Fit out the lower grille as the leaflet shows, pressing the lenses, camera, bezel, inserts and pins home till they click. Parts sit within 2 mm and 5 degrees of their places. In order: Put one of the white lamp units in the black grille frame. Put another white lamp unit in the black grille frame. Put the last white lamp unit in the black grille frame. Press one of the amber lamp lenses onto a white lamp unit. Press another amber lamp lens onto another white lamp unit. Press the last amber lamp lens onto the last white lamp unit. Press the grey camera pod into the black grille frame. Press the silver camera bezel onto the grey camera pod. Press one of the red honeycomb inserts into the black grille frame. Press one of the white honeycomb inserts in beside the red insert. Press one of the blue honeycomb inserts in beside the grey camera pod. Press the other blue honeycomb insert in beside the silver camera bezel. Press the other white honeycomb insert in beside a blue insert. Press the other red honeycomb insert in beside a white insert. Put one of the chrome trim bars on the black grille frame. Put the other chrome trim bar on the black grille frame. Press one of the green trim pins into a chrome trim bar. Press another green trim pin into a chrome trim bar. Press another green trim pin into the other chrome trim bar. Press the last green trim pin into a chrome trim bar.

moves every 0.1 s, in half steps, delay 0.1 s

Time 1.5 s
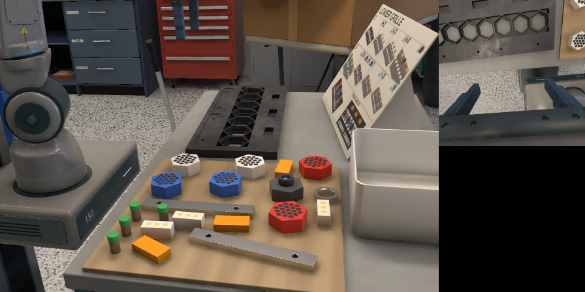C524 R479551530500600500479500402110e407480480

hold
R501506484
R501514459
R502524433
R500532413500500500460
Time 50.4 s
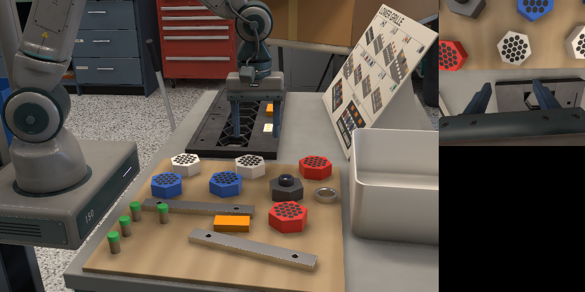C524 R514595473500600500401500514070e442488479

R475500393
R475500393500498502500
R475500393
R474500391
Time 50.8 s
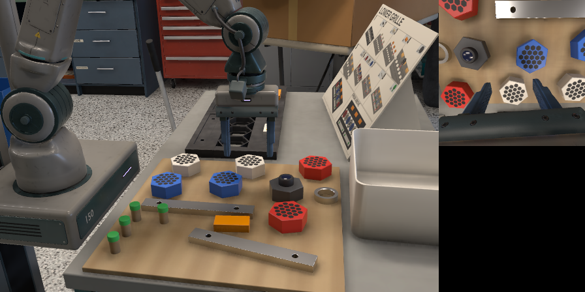C524 R509595451500600500401500513070e440487473

R474500391
R475500393500498500500
R475504397
R476508401
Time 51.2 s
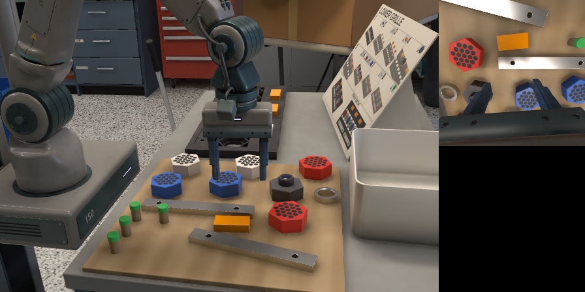C524 R504595428500600501401500511070e441488465

R479518420
R489526453
R494524481
R499514494498498500500
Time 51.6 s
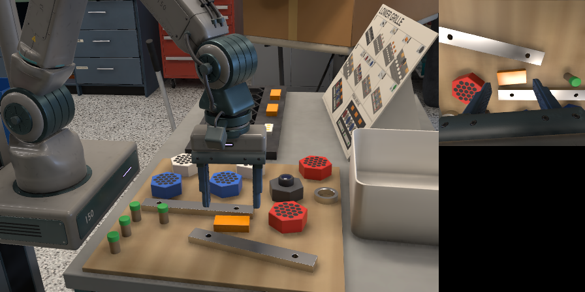C524 R501600414500600501401500512070e444490459

hold
hold
hold
R498514500
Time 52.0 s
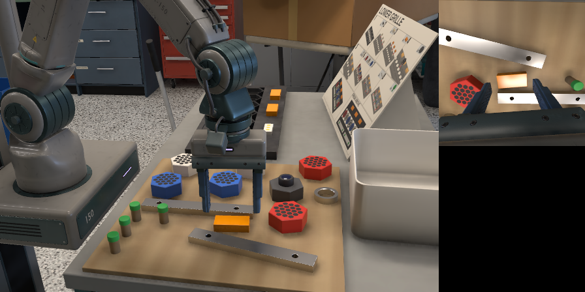C524 R501601413500600500401500511070e445491458

R498530500500500498500
R500536500
R500530500
R500518500
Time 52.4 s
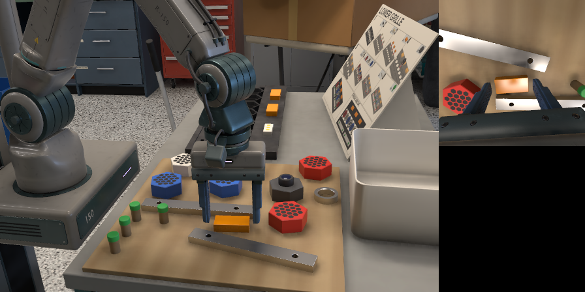C524 R501606413501600500401501511070e447492457

R500508500
hold
hold
R500500500500500500460
R500500500500500500460
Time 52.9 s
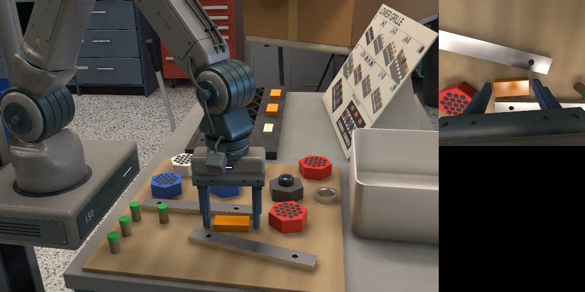C524 R501608413501600500401501511070e448493456

R500502500500500500460
R500502500500500500490
R500502500500500500490
R500502500500500500490
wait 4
R500474502500494500500
R502446510500488500500
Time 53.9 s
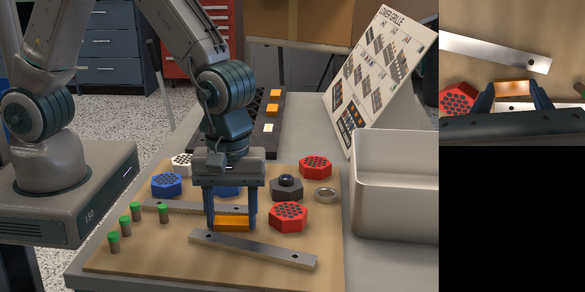C524 R501608413500600500401500511057e448493456

R508434533500478500500
R514442556500468500500
R522460575500462500500
R522478586500460500500
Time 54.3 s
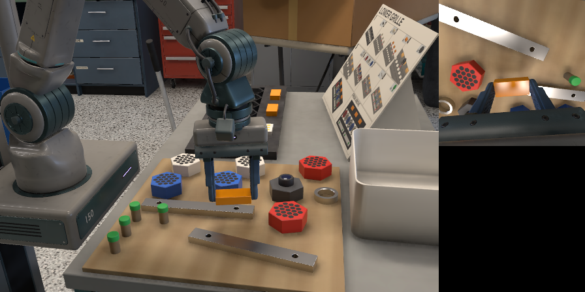C524 R502596420501600500400501495057e442489461

R525494591500460502500
R525498593500462502500
R525500591500462500500
R523500591500462500500
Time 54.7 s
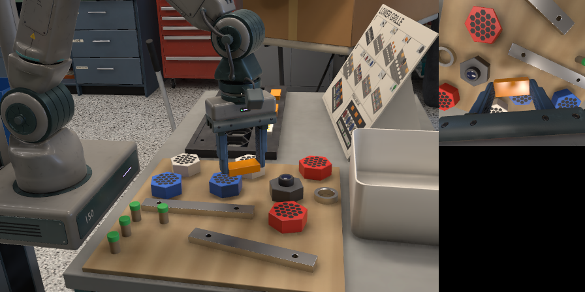C524 R507594439500600499406500467057e439487467

R523500591502462500500
R525500591502462500500
R525500591500460500500
R523500591500460500500
